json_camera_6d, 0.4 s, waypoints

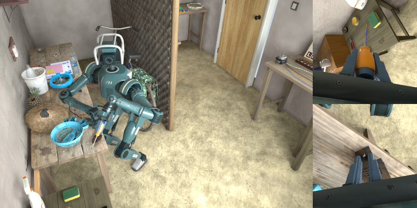R -451 223 1871, 1 79 62, 94 20 -27, 14. L -355 162 1486, -36 93 -6, 35 19 92, 30. Base. Camera 1349, -1 -79 -62
{"right": {"position": [-0.451, 0.223, 1.871], "rotation": [0.333, -0.584, 0.740, 0.943, 0.195, -0.270], "gripper": 0.014}, "left": {"position": [-0.355, 0.162, 1.486], "rotation": [-0.865, -0.314, 0.391, 0.346, 0.191, 0.919], "gripper": 0.030}, "base": [0.000, 0.000, 0.000]}

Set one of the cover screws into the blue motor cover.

{"right": {"position": [-0.450, 0.224, 1.871], "rotation": [0.333, -0.584, 0.740, 0.943, 0.195, -0.270], "gripper": 0.008}, "left": {"position": [-0.355, 0.161, 1.486], "rotation": [-0.865, -0.314, 0.391, 0.346, 0.191, 0.919], "gripper": 0.000}, "base": [0.000, 0.000, 0.000]}
